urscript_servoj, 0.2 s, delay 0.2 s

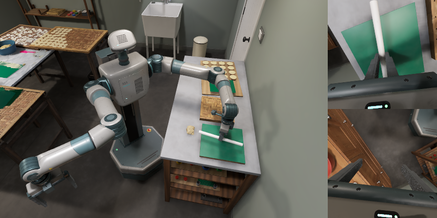R joints 104 4 87 90 76 92 86, 496 -637 1049, 0 0 -100, 0 100 0, 128. L joints 89 37 -86 79 88 -93 71, 709 275 943, 0 0 -100, -50 87 0, 19. Torso joints 675. Base. Camera 1063 -441 1971, -55 41 -72, 61 79 -1
servoj([1.8112, 0.0621, 1.5270, 1.5724, 1.3322, 1.5979, 1.4985]) # right
rq_move(0) # right
servoj([1.5506, 0.6515, -1.4957, 1.3771, 1.5386, -1.6271, 1.2459]) # left
rq_move(218) # left
set_torso([0.675])
set_base([0.000, 0.000, 0.0000])

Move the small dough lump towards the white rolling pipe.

servoj([1.5418, 0.6384, -1.4884, 1.2492, 1.5227, -1.6162, 0.6951]) # left
rq_move(255) # left
set_base([0.000, 0.000, -0.0003])
